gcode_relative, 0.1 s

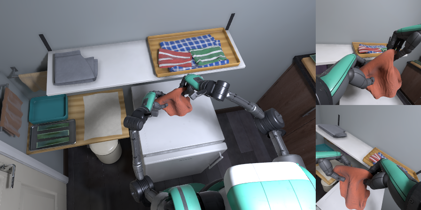R 502 86 521, 11 28 -95, 96 21 17, 2, tips 15 37 125, 22 55 127, 3 53 126, -12 47 122, -28 48 109. L 498 164 465, 15 -76 -63, -97 2 -26, 17, tips 16 -26 125, 21 -60 126, 4 -57 126, -12 -62 121, -28 -90 109. Base. Camera 18 328 1360, 45 -12 -88, -19 -98 4

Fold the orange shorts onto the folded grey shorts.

T1 G91 G1 X0.0 Y0.0 Z0.0 A0.0 B0.0 C0.0 S0.0
T2 G91 G1 X0.0 Y0.0 Z0.0 A0.0 B0.0 C0.0 S6.9
T2 M100 (thumb) 0.0 -1.5 -1.0
T2 M100 (index) 0.0 1.9 -0.9
T2 M100 (middle) 0.0 1.8 -0.9
T2 M100 (ring) 0.0 1.2 0.0
